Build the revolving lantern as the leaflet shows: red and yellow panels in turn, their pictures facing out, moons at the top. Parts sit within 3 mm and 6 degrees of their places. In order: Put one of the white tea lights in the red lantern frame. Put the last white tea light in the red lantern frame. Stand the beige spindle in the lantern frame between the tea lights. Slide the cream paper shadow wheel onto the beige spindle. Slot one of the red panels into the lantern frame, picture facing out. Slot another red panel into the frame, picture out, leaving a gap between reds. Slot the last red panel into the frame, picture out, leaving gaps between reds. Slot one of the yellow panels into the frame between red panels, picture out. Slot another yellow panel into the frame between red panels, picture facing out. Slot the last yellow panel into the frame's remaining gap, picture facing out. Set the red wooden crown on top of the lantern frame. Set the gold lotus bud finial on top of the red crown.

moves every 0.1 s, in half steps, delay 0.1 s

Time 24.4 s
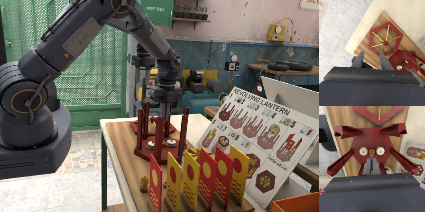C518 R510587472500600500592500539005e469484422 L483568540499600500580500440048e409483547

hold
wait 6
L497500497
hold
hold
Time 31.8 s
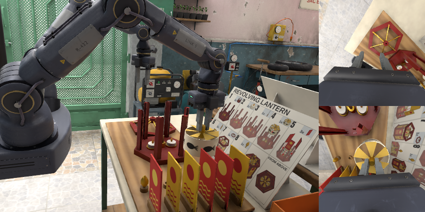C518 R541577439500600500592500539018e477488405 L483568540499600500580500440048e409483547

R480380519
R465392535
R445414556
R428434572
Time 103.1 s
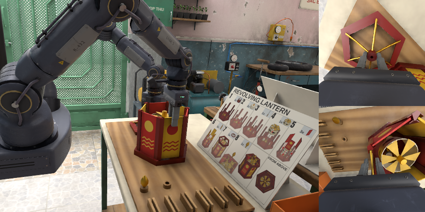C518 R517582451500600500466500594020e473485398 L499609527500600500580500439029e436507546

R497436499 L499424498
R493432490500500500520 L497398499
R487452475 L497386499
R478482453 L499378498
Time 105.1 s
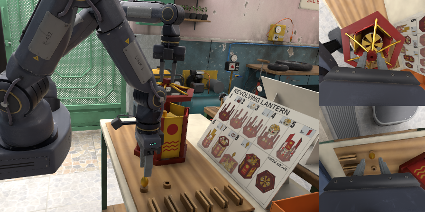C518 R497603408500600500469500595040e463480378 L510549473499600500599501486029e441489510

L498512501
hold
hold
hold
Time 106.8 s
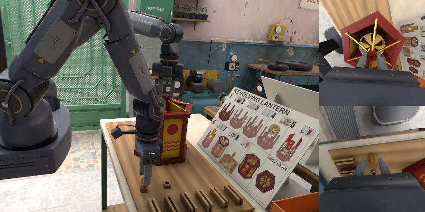C518 R497612408500600500469500595040e468484380 L510565472500600499599500487029e444492512

R498512501 L496508500
hold
L496502502
R498498501500500500460
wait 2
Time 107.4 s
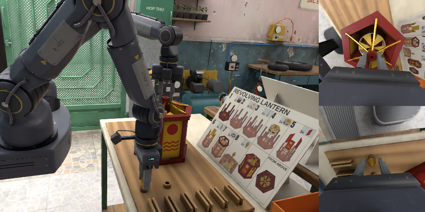C518 R497614408500600500469500595040e471487381 L510567472500600499599500487029e444493512

hold
hold
hold
hold
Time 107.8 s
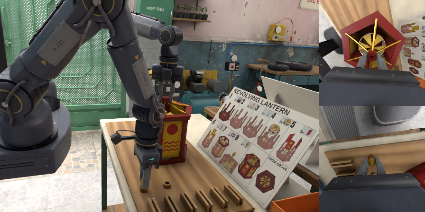C518 R497614408500600500469500595023e471487381 L510567472500600499599500487029e444493512

hold
L496502502500500500515
hold
hold
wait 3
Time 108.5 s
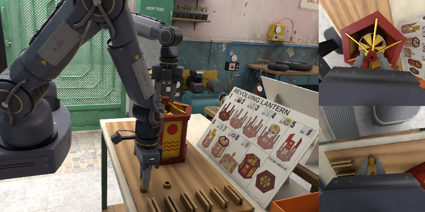C518 R497614408500600500469500595023e471487381 L510567472500600500599500487044e444493512

R498490501 L498492501
R498478501 L498480501
R498452501 L496458502
R497422503 L493434503
R498396512 L480424515
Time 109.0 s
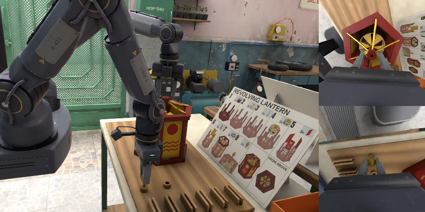C518 R497610408500600500469500595023e468484380 L510563472500600500599500487044e443491511

R502386525 L459434531
R507386547 L437452551
R511396567 L419470565
R515408587 L409482573
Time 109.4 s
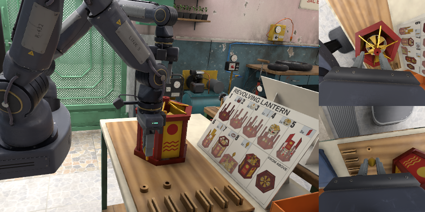C518 R498587413501600500469500595023e453474378 L503550478500600499599500487044e434484516

R518422599 L408486574
R519432607e532510534 L407488572
R521438611 L410490569
R520440609 L423506559
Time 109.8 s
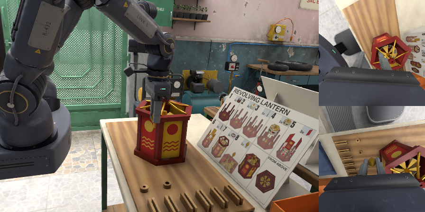C518 R502570433500600500469500595023e454473384 L484547493500600499599500487044e414474528

R521438611 L443528546
R521442606 L466542527
R520444604 L483538511
R515460587 L493522503
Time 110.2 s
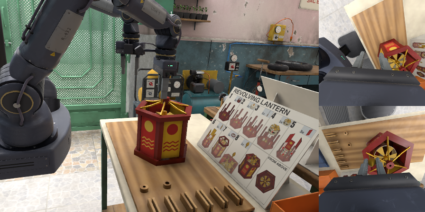C518 R507557456500600500469500595023e462476395 L472552503500600499599500487044e402471532

R510484565 L497510499
R506508541
R503522518
R502522504
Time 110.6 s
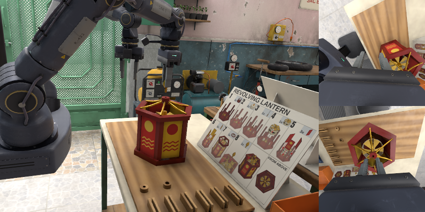C518 R510553471500600500469500595023e467480406 L471555504500600499599500487044e402471532

hold
L497498499
R497498499
hold
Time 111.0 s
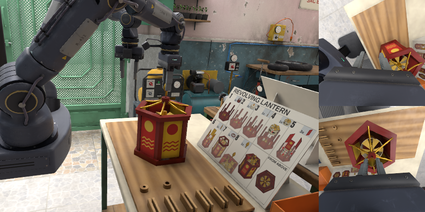C518 R510556472500600500469500595023e468480407 L471555503500600499599500487044e402471532

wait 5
R498498496 L499498498
hold
hold
hold
R497506499
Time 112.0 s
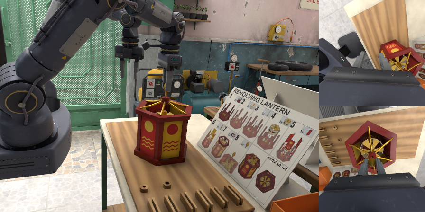C518 R510556471500600500469500595023e468480407 L471555503500600499599500487044e402471532

R497514499502498499500
R497520499
R498520501
R498528501
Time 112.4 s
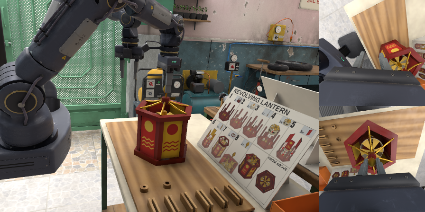C518 R510557471501600501468499595023e468480406 L471555503500600499599500487044e402471532

R497534499
R497528499
hold
hold
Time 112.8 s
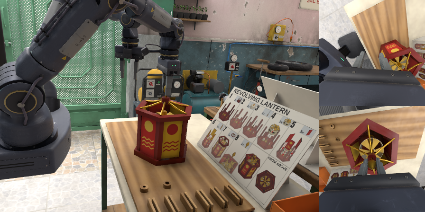C518 R510560472501600501469499595023e469481407 L471555503500600499599500487044e403471532

hold
R495506498
R495498498502500499500
R497488497503502497500
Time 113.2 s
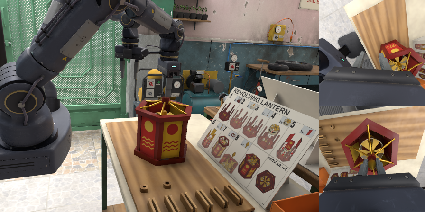C518 R510561472501600501468499595023e469481407 L471555503500600499599500487044e402472532

R496492495504502494500
hold
hold
R500498500502500499500
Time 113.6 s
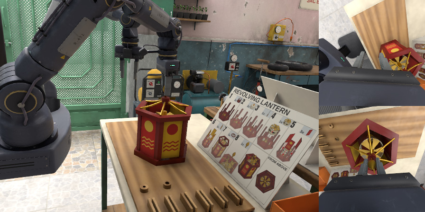C518 R510560471504600503469498595023e468480405 L471555503500600499599500487044e402471532

hold
hold
R497498499
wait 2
R498492501
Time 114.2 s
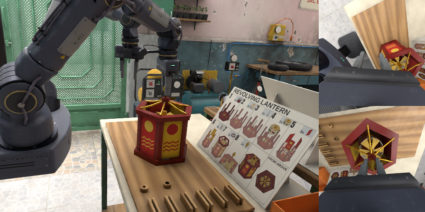C518 R510560471504600504469497595023e467480405 L471555503500600499599500487044e402471532

R499488503
R499490503502500499500
hold
hold
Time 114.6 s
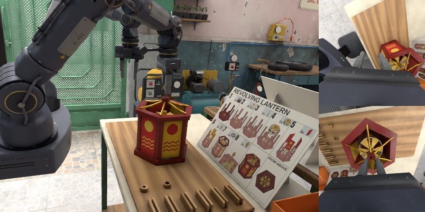C518 R510558472504600505469497595023e467479405 L471555503500600499599500487044e402471532

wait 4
R499506498
R499516498
R499522498
R497522499e515512500
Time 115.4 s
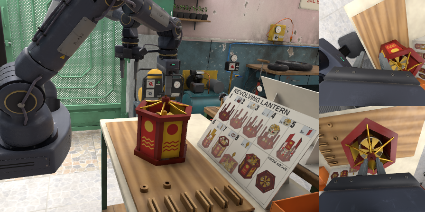C518 R510560471504600505469497595023e468480405 L471555503500600499599500487044e402471532

R497522499e515512500
R497520499e510508502
R497518499501498502500e506506504 L497500499
hold
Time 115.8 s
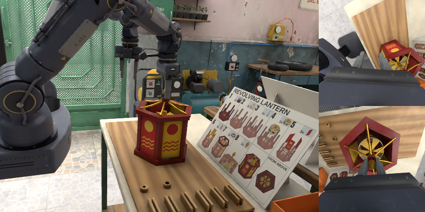C518 R510563471505600505469497595023e469481405 L471555503500600499599500487044e402471532

hold
hold
R497508499
R497498499
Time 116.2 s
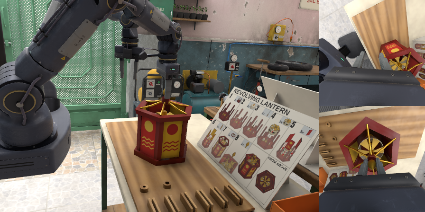C518 R510563471504600505469497595023e469481405 L471555503500600499599500487044e403471532

R497490499
R497484499
R497486499500502500500
hold
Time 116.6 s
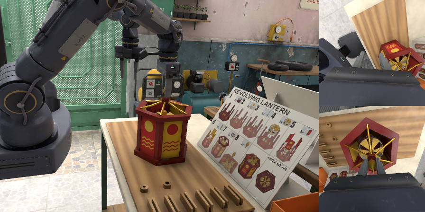C518 R510562471503600505469496595023e469481404 L471555503500600499599500487044e402471532

hold
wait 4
R498502501
R498506501
R497508499
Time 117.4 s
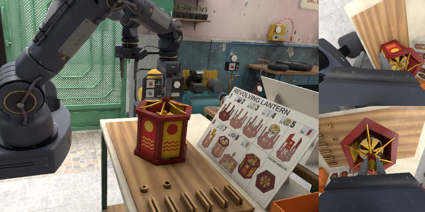C518 R510561472503600505469496595023e469481405 L471555503500600499599500487044e402471532

R497506499
hold
R499500498500500500510
R499500498500500500509
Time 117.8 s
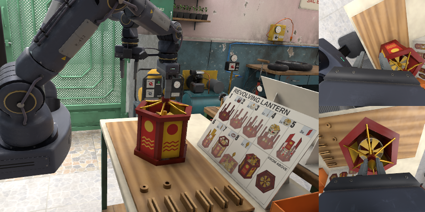C518 R510563472503600505469496595023e469481405 L471555503500600499599500487044e402471532

hold
hold
hold
hold
hold
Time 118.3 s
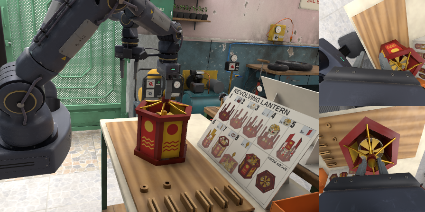C518 R510563472503600505469496595032e469481405 L471555503500600499599500487044e402471532

hold
R497486499
R497470499
R498448501
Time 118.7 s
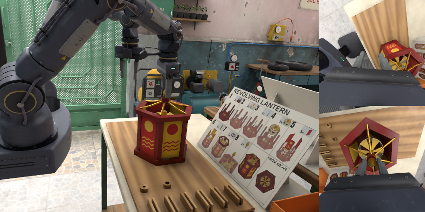C518 R510561471503600505469496595032e469481405 L471555503500600499599500487044e402471532

R497432499
R496428491
R493440479
R489462453498500501500
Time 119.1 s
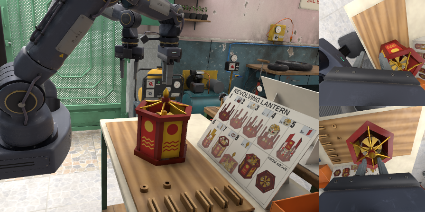C518 R510548470503600505469496595032e465478403 L471555503500600499599500487044e402471532

R485482424496500502500
R482492401494500502500
R479494398
R478494403497500503500
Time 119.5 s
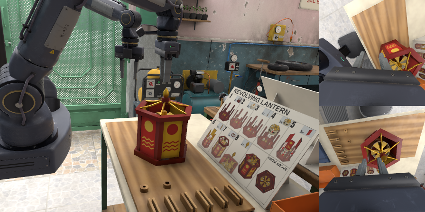C518 R507544454502600502469498595032e458473394 L471555503500600499599500487044e402471532

R482496416495500504500
R488498440
R493498462
R494498481
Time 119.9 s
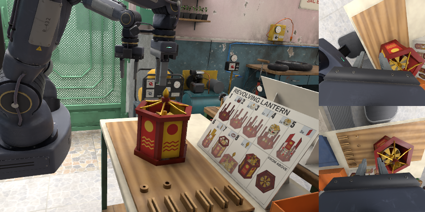C518 R504543439500600501469499595032e449470385 L471555503500600499599500487044e402471532

hold
hold
hold
hold
